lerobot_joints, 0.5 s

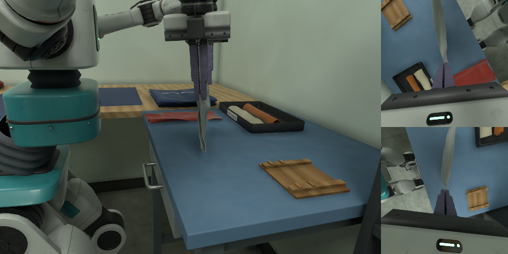R joints 132 56 -110 127 -67 81 3, 360 -193 984, 13 10 -99, 90 -43 7, 2. L joints 107 21 -90 89 -71 88 -47, 461 22 982, 0 -16 -99, -90 43 -7, 2. Torso joints 289. Base. Camera 163 -715 1087, 30 90 -31, 95 -31 3
{"right_j1.pos": 132.0, "right_j2.pos": 56.0, "right_j3.pos": -109.8, "right_j4.pos": 127.4, "right_j5.pos": -67.0, "right_j6.pos": 81.3, "right_j7.pos": 2.5, "right_grip.pos": 2, "left_j1.pos": 106.6, "left_j2.pos": 20.9, "left_j3.pos": -89.7, "left_j4.pos": 88.5, "left_j5.pos": -71.2, "left_j6.pos": 87.9, "left_j7.pos": -47.5, "left_grip.pos": 2, "t1.pos": 288.6, "forward.pos": 0.0, "left.pos": 0.0, "turn_left.pos": 0.0}

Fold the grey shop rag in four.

{"right_j1.pos": 135.5, "right_j2.pos": 50.3, "right_j3.pos": -109.8, "right_j4.pos": 133.2, "right_j5.pos": -68.0, "right_j6.pos": 81.5, "right_j7.pos": 26.2, "right_grip.pos": 0, "left_j1.pos": 104.7, "left_j2.pos": 16.6, "left_j3.pos": -88.3, "left_j4.pos": 81.5, "left_j5.pos": -73.5, "left_j6.pos": 87.6, "left_j7.pos": -64.2, "left_grip.pos": 0, "t1.pos": 288.7, "forward.pos": 0.0, "left.pos": 0.0, "turn_left.pos": 0.0}
